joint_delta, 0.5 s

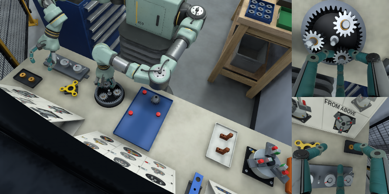R joints 82 67 -77 124 -157 105 -52, 523 -369 161, 56 -18 -81, -27 -96 3, 77, tips 0 -46 146, 40 23 146, -40 23 147. L joints 78 1 -87 96 -140 115 20, 415 -85 42, 1 0 -100, 81 -59 0, 37, tips 0 31 146, 21 -13 146, -21 -12 146. Torso joints 377. Base. Camera 886 322 896, -50 -18 -85, -44 89 7

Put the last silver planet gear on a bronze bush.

R500500501500501499500501t500500500i500500500m500501500 L499499499500499499501520t500510500i512493501m488493501 B500500500
